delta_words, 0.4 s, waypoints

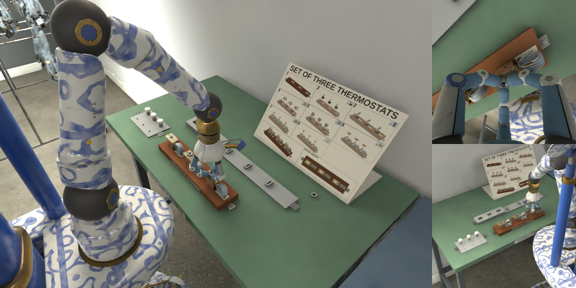R -26 645 611, 1 100 1, -44 1 -90, 14, tips 0 -15 132, 13 7 132, -13 7 132. Base. Camera 1559, -1 65 76, 100 2 0

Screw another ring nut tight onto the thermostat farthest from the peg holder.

R left 1 up 1 ccw 12 open 6t500496500i503502500m497502500 B500500500
